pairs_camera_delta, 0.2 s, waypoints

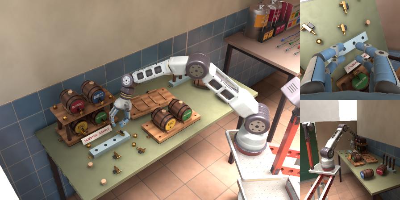R -179 129 1700, -30 93 23, -89 -19 -41, 26, tips 18 -21 147, 18 21 147, -18 21 146, -18 -21 147. Base. Camera 1329, 0 -78 -63

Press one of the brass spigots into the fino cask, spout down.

position x=+6 y=+8 z=+14 rotation rx=+6.9 ry=-4.9 rz=-5.0 grip=+1 thumb thumb_x=+0 thumb_y=+0 thumb_z=+0 index index_x=+0 index_y=+0 index_z=+0 middle middle_x=+0 middle_y=+0 middle_z=+0 ring ring_x=+0 ring_y=+0 ring_z=+0 | base forward=+0 left=+0 turn_left=+0.0
